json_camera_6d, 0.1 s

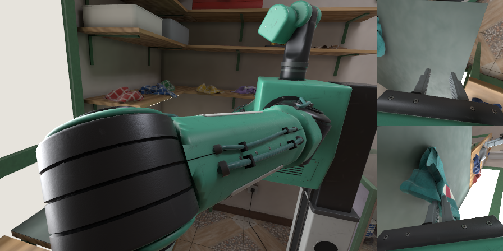R -69 186 1074, -51 73 -45, -15 -60 -79, 7. L -204 306 630, -7 73 68, -32 63 -71, 41. Base. Camera 1387, 5 -96 -28
{"right": {"position": [-0.069, 0.186, 1.074], "rotation": [0.847, 0.332, -0.415, -0.153, -0.596, -0.788], "gripper": 0.007}, "left": {"position": [-0.204, 0.306, 0.630], "rotation": [0.945, 0.267, -0.189, -0.319, 0.628, -0.709], "gripper": 0.041}, "base": [0.000, 0.000, 0.000]}

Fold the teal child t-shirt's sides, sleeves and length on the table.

{"right": {"position": [-0.065, 0.194, 1.093], "rotation": [0.854, 0.319, -0.411, -0.158, -0.593, -0.790], "gripper": 0.007}, "left": {"position": [-0.204, 0.306, 0.630], "rotation": [0.945, 0.267, -0.189, -0.319, 0.629, -0.709], "gripper": 0.041}, "base": [0.000, 0.000, 0.000]}
